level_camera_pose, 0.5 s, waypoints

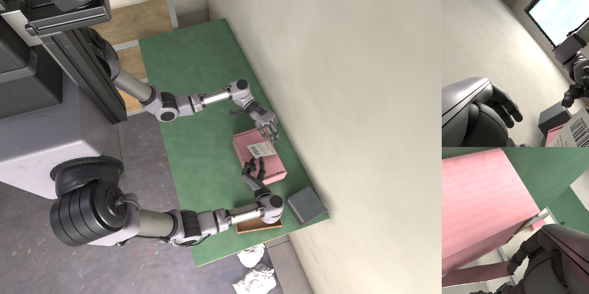R 119 916 394, 25 -18 95, -85 44 30, 7, tips 15 31 125, 22 62 125, 5 44 74, -11 40 66, -27 38 60. L 176 890 477, 40 74 -54, -48 68 56, 31, tips 15 -24 124, 23 -70 125, 5 -70 125, -11 -40 66, -27 -38 59. Base. Camera 1057, -3 90 44, 100 3 0
R530729348525482595415544530007t500500500i500500500m500500500r500500500l500500500 L544723369540574446452568556031t500500500i500500500m500500500r500500500l500500500 B500500500

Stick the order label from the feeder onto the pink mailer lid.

Ri500500501r500500499 L544725368540574446452568556031i500500499
